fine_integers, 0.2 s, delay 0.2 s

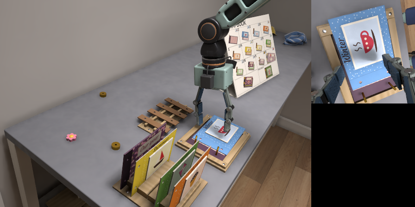R 433 -73 58, -23 0 -97, -97 -1 23, 78. Camera 223 599 519, 45 -72 -53, -80 -59 11
43284,-7337,5766,21060,-20852,-2473,7816

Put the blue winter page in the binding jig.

41240,-7453,5845,22365,-22112,-59,8763
